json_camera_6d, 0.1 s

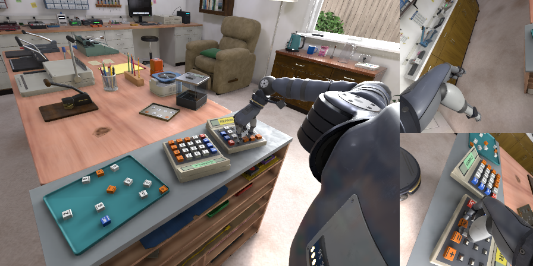R 187 17 879, 10 80 60, -91 31 -26, 10, tips 15 30 124, 15 64 125, 6 45 63, -10 42 56, -22 42 51. L -271 202 102, -6 83 55, 98 15 -13, 96, tips 15 12 123, 21 -106 124, 4 -106 125, -13 -107 122, -28 -104 102. Base. Camera 534, 6 -83 -55
{"right": {"position": [0.187, 0.017, 0.879], "rotation": [0.391, 0.519, -0.760, -0.915, 0.308, -0.261], "gripper": 0.010, "thumb": [0.015, 0.030, 0.124], "index": [0.015, 0.064, 0.125], "middle": [0.006, 0.045, 0.063], "ring": [-0.010, 0.042, 0.056], "little": [-0.022, 0.042, 0.051]}, "left": {"position": [-0.271, 0.202, 0.102], "rotation": [0.189, -0.529, 0.827, 0.980, 0.151, -0.127], "gripper": 0.096, "thumb": [0.015, 0.012, 0.123], "index": [0.021, -0.106, 0.124], "middle": [0.004, -0.106, 0.125], "ring": [-0.013, -0.107, 0.122], "little": [-0.028, -0.104, 0.102]}, "base": [0.000, 0.000, 0.000]}

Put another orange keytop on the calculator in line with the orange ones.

{"right": {"position": [0.188, 0.013, 0.877], "rotation": [0.391, 0.522, -0.758, -0.918, 0.273, -0.286], "gripper": 0.013, "thumb": [0.015, 0.028, 0.124], "index": [0.015, 0.067, 0.125], "middle": [0.006, 0.045, 0.064], "ring": [-0.010, 0.041, 0.056], "little": [-0.021, 0.041, 0.052]}, "left": {"position": [-0.271, 0.202, 0.102], "rotation": [0.189, -0.529, 0.827, 0.980, 0.151, -0.127], "gripper": 0.096, "thumb": [0.015, 0.012, 0.123], "index": [0.021, -0.106, 0.124], "middle": [0.004, -0.106, 0.125], "ring": [-0.013, -0.107, 0.122], "little": [-0.028, -0.104, 0.102]}, "base": [0.000, 0.000, 0.000]}
